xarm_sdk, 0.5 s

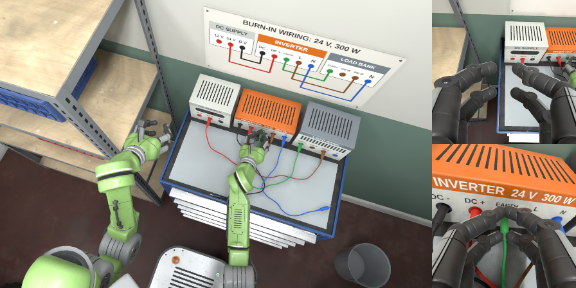R 694 -111 56, 90 -9 -42, 0 -98 21, 0, tips 18 -4 147, 18 6 148, -18 9 146, -18 -9 146. L 504 189 315, 77 0 -64, 0 -100 0, 18, tips 18 17 146, 18 -17 146, -18 -17 146, -18 17 146. Base. Camera 210 -77 1141, 34 10 -93, 31 -95 1
right.set_servo_cartesian([693.7, -110.9, 55.6, 153.8, -62.2, 23.7])
right.set_gripper_position(0)
right.move_thumb(18.4, -4.4, 146.8)
right.move_index(18.4, 6.2, 147.5)
right.move_middle(-18.4, 9.3, 146.1)
right.move_ring(-18.4, -8.6, 146.3)
left.set_servo_cartesian([504.3, 188.9, 315.2, -180.0, -50.4, -0.1])
left.set_gripper_position(120)
left.move_thumb(18.4, 17.0, 146.2)
left.move_index(18.4, -16.8, 146.4)
left.move_middle(-18.4, -17.1, 146.4)
left.move_ring(-18.4, 17.0, 146.1)
base.move(0.0, 0.0, 0.0)

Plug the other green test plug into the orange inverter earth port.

right.set_servo_cartesian([704.0, -118.5, 55.8, 198.6, -63.9, -16.6])
right.move_thumb(18.4, 1.9, 143.7)
right.move_index(18.4, -5.1, 142.4)
right.move_middle(-18.4, 0.1, 143.0)
right.move_ring(-18.4, 0.6, 143.2)
left.set_servo_cartesian([504.4, 188.3, 315.1, -179.9, -50.4, -0.1])
left.set_gripper_position(119)
left.move_thumb(18.4, 17.1, 146.2)
left.move_index(18.4, -17.4, 146.4)
left.move_middle(-18.4, -17.4, 146.5)
left.move_ring(-18.4, 17.3, 146.2)
base.move(0.2, 0.0, 0.0)
